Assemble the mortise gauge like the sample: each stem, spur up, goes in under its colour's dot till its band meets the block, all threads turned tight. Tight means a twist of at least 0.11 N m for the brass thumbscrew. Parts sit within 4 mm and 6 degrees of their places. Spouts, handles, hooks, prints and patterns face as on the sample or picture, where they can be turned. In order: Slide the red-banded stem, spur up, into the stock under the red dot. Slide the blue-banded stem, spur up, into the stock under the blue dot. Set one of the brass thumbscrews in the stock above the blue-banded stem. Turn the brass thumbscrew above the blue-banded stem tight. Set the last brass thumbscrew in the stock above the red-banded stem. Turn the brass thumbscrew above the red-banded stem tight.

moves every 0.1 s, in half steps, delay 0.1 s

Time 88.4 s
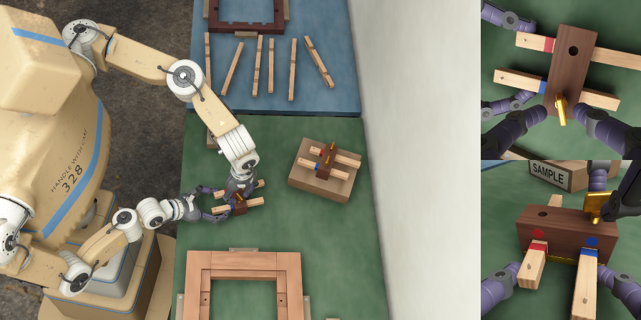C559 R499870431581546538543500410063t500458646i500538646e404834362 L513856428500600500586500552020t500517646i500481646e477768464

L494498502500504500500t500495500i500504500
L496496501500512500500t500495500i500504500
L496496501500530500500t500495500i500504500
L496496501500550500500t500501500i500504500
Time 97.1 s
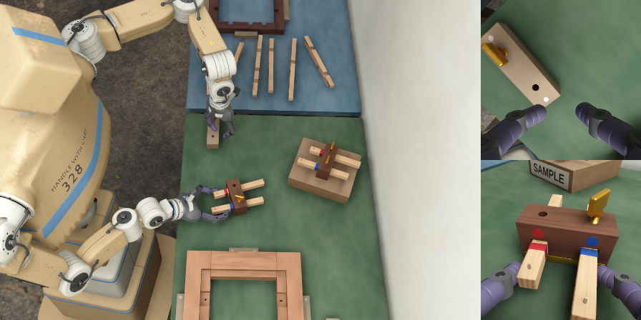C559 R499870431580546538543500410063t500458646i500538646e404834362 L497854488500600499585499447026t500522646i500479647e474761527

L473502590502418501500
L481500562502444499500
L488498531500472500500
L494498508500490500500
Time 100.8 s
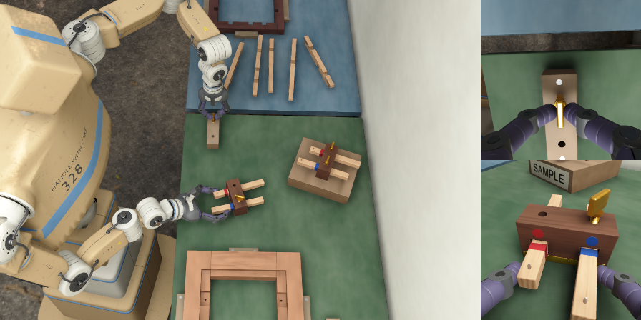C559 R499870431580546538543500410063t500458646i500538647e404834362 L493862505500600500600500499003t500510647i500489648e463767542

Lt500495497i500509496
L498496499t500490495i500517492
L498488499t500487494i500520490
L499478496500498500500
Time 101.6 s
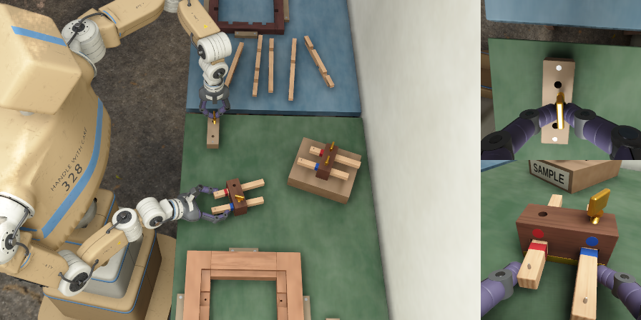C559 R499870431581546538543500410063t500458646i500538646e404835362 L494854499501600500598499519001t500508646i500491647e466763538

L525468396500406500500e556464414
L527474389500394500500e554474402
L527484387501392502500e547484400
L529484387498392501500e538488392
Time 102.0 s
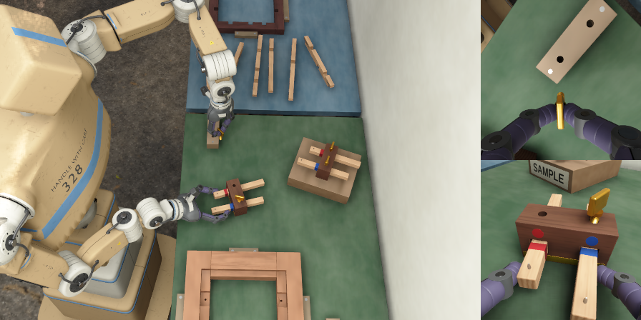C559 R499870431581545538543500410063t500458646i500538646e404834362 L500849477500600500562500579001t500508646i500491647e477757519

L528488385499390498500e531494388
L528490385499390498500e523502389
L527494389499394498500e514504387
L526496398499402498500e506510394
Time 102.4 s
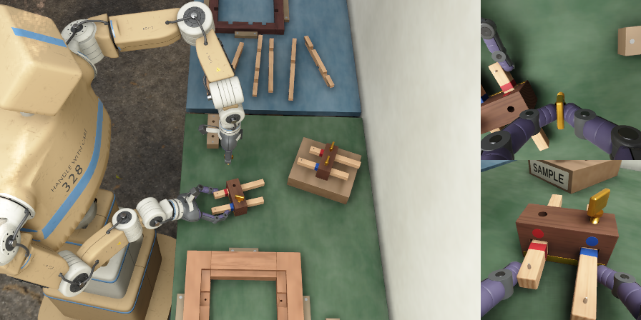C559 R499870431581546538543500410063t500458646i500538646e404835362 L506848456500600500498500600001t500508646i500491647e481756502

L517498424499426498500
L508500452498452501500
L503498476498476499500
L500498492499492498500
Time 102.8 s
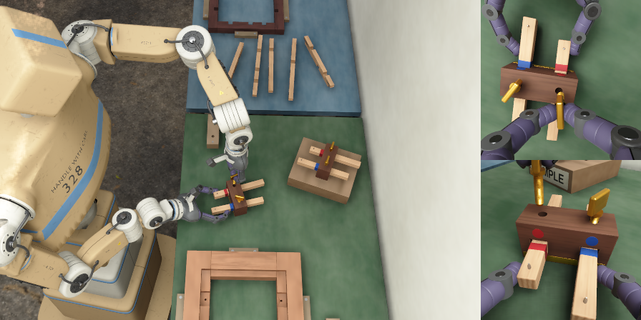C559 R499870431580546538543500410063t500458646i500538646e404835362 L510848442499600500452500588001t500508646i500491647e482759484

hold
hold
hold
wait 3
L496500501500494500500
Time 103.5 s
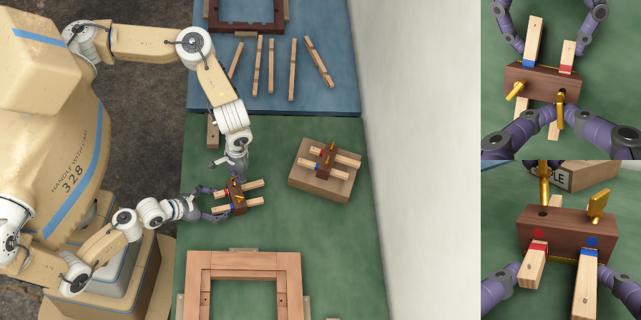C559 R499870431580546538543500410063t500458646i500538646e403835362 L510849441500600500451500587001t500508646i500491647e482759483

L496504501500488500500
L496510501500486500500e501504496
L496516501500486500500
L496520501
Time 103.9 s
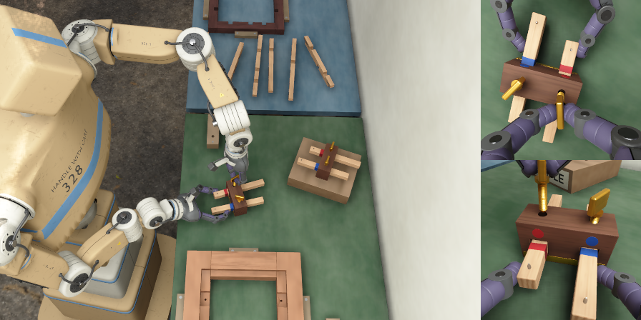C559 R499870431581545538543500410063t500458646i500538646e404834362 L510851442500600500443500582001t500508646i500491647e482760483

L496522501
L496518499
L498510499
L498504499499508498500
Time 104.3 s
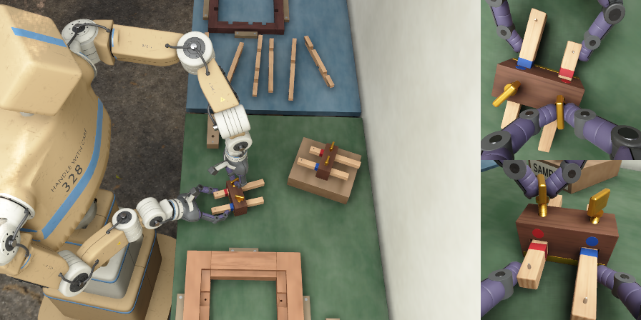C559 R499870431581546538543500410063t500458646i500538646e403834362 L509855442500600500442500581001t500509646i500491647e482763482

L498498499500524500500
L498498499500560500500
L498498499500590500500
L498496499500594500500
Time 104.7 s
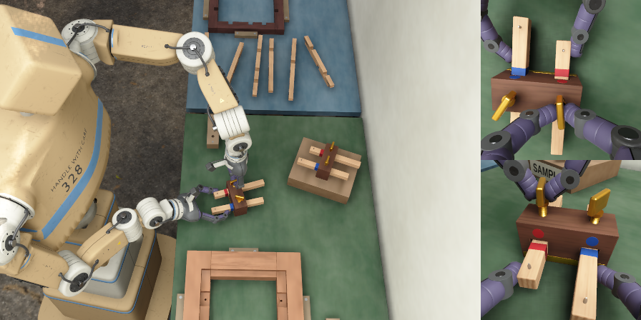C559 R499870431581546538543500410063t500458646i500538646e404834362 L509856442500600500468500595001t500509646i500491646e482762482

L498494499500582500500
L498494499500550500500
hold
hold
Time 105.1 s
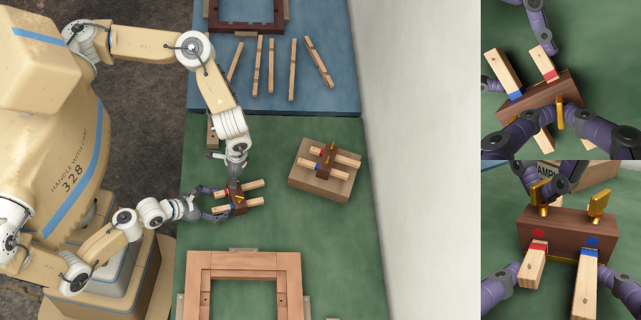C559 R499870431581546538543500410063t500458646i500538646e403834362 L510855442500600500516500599001t500509646i500491646e482759481

L496496499499500498500
hold
hold
hold
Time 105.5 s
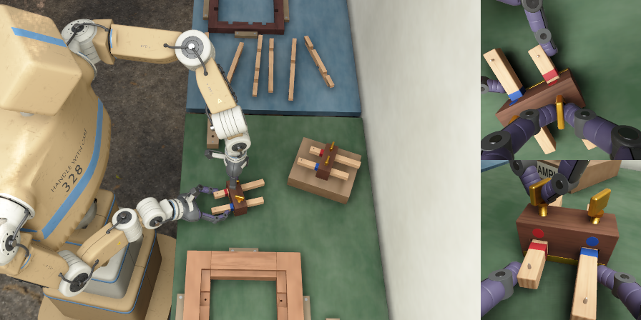C559 R499870431581546538543500410063t500458646i500538646e403834362 L509855442500600500516500599001t500509646i500491646e482759481

L498496499500498500500t500493497i500511495
L498496499500496500500t500499500i500501500
L498496499500496500500t500502500i500498500
L496496499500496500500t500504500i500496500e498494492
L496494499t500509499i500491499e498492492
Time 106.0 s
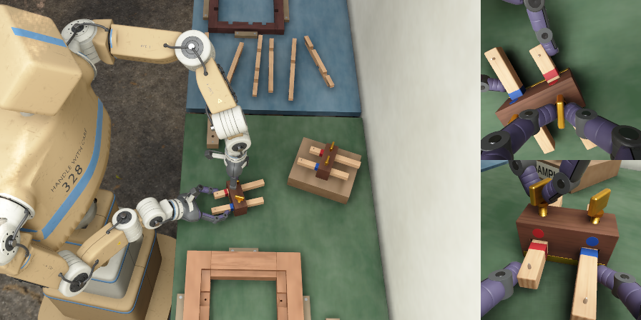C559 R499870431581546538543500410063t500458646i500538646e403834362 L509855442500600500514500599005t500511647i500489647e482759481

Lt500512499i500489500e498498492
Lt500508500
L498496501
hold
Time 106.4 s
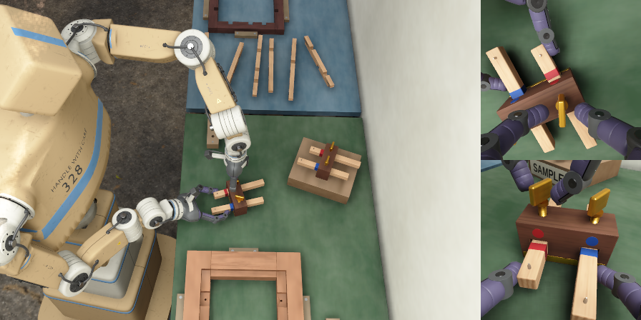C559 R499870431581546538543500410063t500458646i500538646e403834362 L509855441500600500513500599025t500522646i500480647e481758481

hold
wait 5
L493492506
L487488512
L480490518
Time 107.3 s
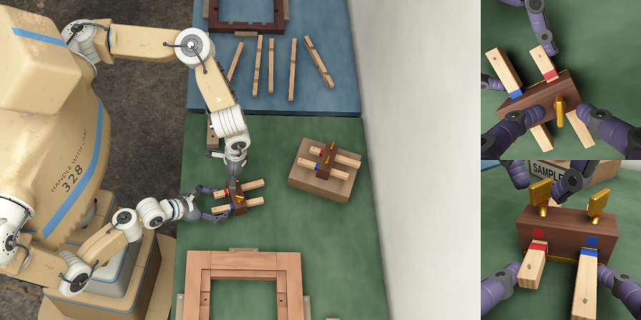C559 R499870431580546538543500410063t500458646i500538646e403834362 L509854442500600500513500599028t500522646i500478647e481758482

L478494523
L486496529
L497498530
L509498529i500502499
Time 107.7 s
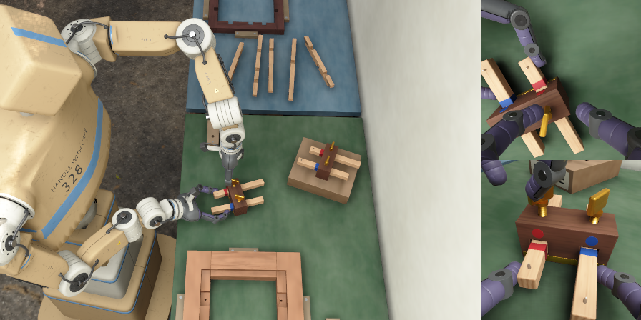C559 R499870431580545538543500410063t500458646i500538647e404834362 L506853448500600499513501599030t500522646i500476647e482756490

L520498523i500503499
L528496510i500504499
L530496497i500504499
L526498482
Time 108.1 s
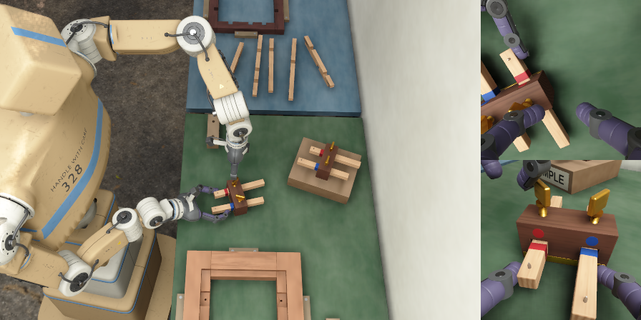C559 R499870431581546538543500410063t500458646i500538646e404834362 L512853451500600500513500599026t500522646i500480646e482757489

L517498472i500501500
L502498466i500499501
L488498468
L477498473i500496502
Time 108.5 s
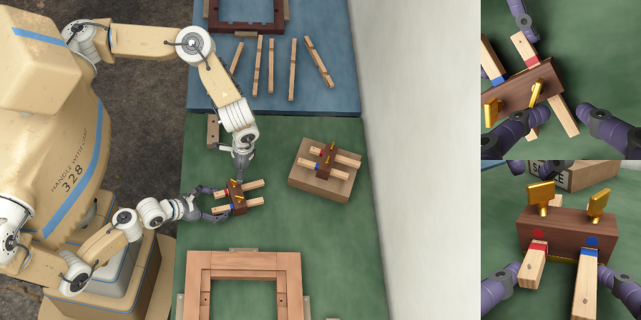C559 R499870431581546538543500410063t500458646i500538646e403834362 L514853445500600500513500599023t500522646i500483645e482758483

L470500482i500494502
L465500496i500493502
L465498509i500494501
L473496521
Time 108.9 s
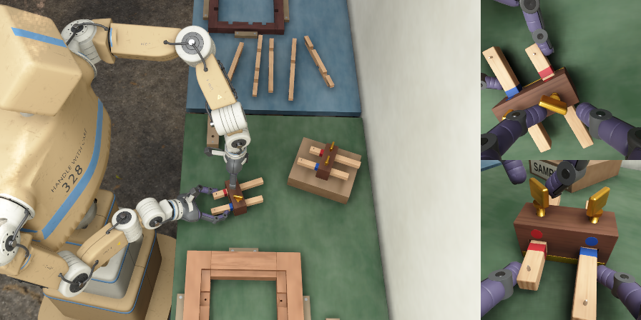C559 R499870431580546538543500410063t500458646i500538647e403834362 L508854444500600500513500599029t500522646i500477647e482758485

L484498530
L500498534
L511498530i500503499
L521498521i500505499
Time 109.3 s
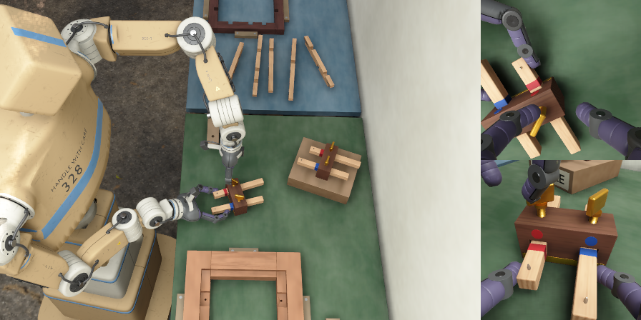C559 R499870431580545538543500410063t500458646i500538647e404834362 L507854450500600499513501599033t500522646i500473648e482757491

L528498508
L530496495i500506499
R495500497500500500500 L528496481i500505499
L516498470
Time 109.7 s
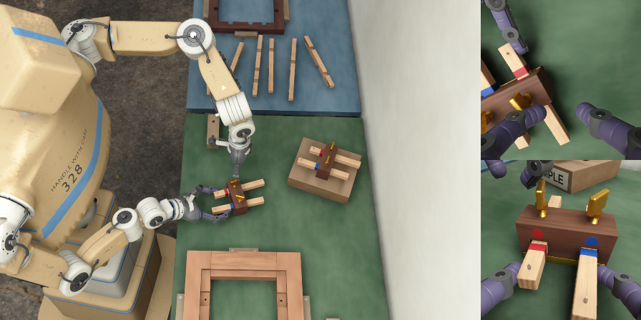C559 R499870431581546538543500409063t500458646i500538647e404834362 L513854451500600500513500599026t500522646i500480646e482758489

L502498466i500499500
L488498468
L477498473i500496501
L468498485i500494502e499492496
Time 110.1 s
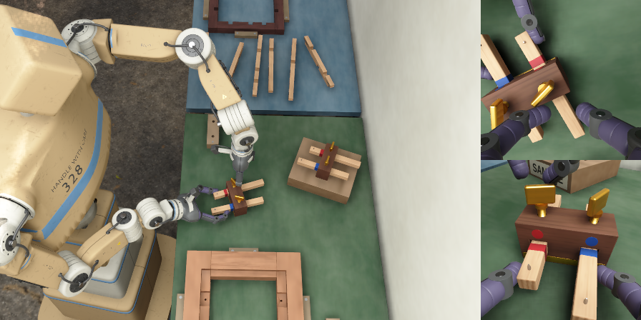C559 R499870431581546538543500409063t500458646i500538646e403834362 L512854444500600500513500599023t500522646i500483645e482759482

R498496501 L464498498i500493502
L466498512
L473498523i500496501
L486498529i500499500
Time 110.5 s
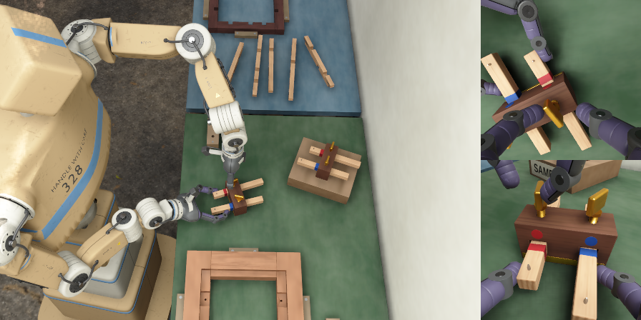C559 R499870431581545538543500410063t500458646i500538647e403834362 L507854445500600500513500599030t500522646i500476647e482757485

L497498530i500501500
L500498521i500503499
Li500505499
Li500506499
